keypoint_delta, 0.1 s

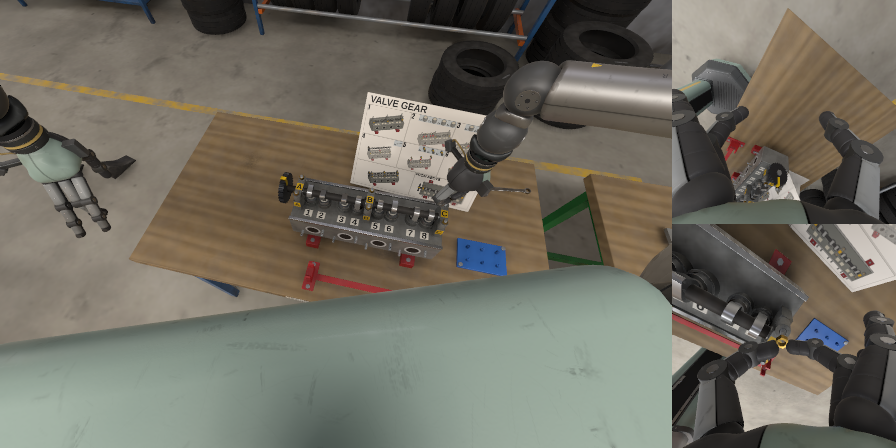R 296 575 352, 0 100 0, 91 0 42, 7, tips 0 -15 129, 23 90 138, 0 10 131, -23 94 136. L -504 469 310, -1 100 0, -29 0 96, 83, tips 0 52 145, 23 -102 130, 0 -49 146, -23 -102 129. Base. Camera 785, 0 90 44, 100 0 0

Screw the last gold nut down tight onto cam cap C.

R500506501507500502495500496t500502499i500500500m500496498r500496502 L500500500499500505501500496t500500500i500500500m500500500r500501501 B500500500
